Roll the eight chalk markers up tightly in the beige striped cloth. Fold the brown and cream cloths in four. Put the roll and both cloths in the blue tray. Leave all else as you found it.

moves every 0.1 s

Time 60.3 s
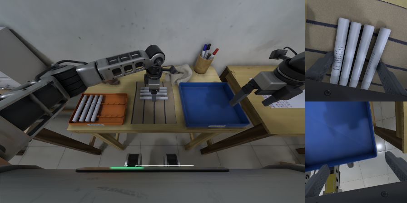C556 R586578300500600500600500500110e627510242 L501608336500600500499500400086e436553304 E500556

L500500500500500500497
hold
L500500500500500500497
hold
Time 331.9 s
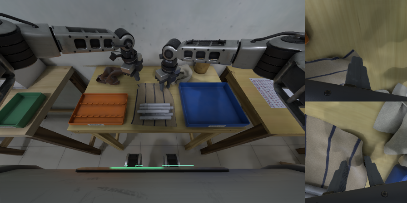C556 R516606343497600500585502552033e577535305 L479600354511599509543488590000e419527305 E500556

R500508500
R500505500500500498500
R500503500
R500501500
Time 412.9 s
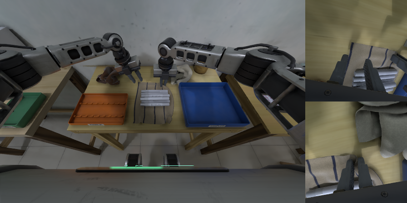C556 R514609352500600501600500500010e570543306 L479601353534594499594466499032e412541301 E500556

hold
hold
hold
hold
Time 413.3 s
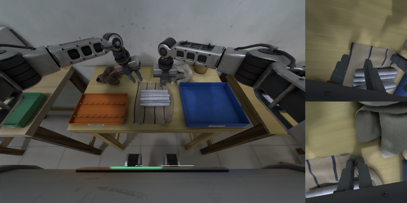C556 R514609352500600501600500500010e570543306 L479601353534594499594466499032e412541301 E500556

hold
hold
hold
hold
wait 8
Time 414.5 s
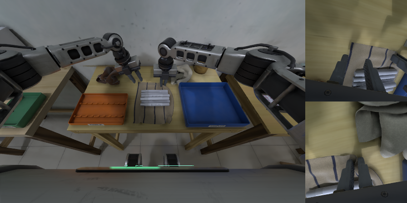C556 R514609352500600501600500500010e570543306 L479601353534594499594466499032e412541301 E500556

hold
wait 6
R499501500499500500495
R499501500499500500495
hold
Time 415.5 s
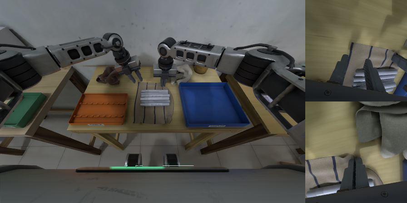C556 R514609352500600500600500499002e569543306 L479601353534594499594466499032e412541301 E500556

hold
hold
hold
hold
R500500500500500506500 L501501502500500502504
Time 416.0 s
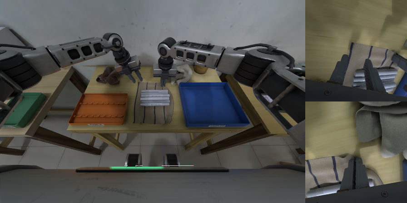C556 R514609352500600500600500499002e569543306 L479601353534594499594466499032e412541301 E500556

R500499500500500513500 L501502504500500505500
R500498500500500516500 L503504504500500507497
R500497500500500516500e523505491 L503505504500499506500
R500497500500500516500 L503506504500500506500
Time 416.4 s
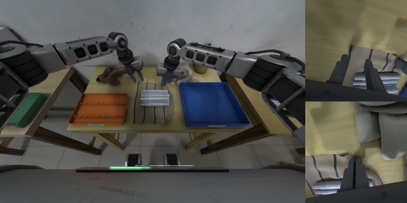C556 R514608351479598500598521500002e578545303 L480602354526597499597474500033e416540303 E500556

R500498500500500516500 L504505504500500507500
R499499500500500516500 L508506504501500510500
R499498500500500515500 L510508504501500512500
R500499500500500515500 L510509504500500514500
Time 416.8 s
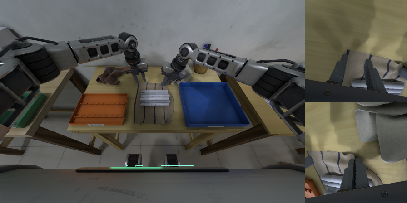C556 R514608351460592500592540499002e586550298 L483605356515599500599485500033e426539306 E500556

R500499500500500514500 L508508503500500513500
R499499500500501509500 L505507502500500508500
L502506501500500503500
L499506500
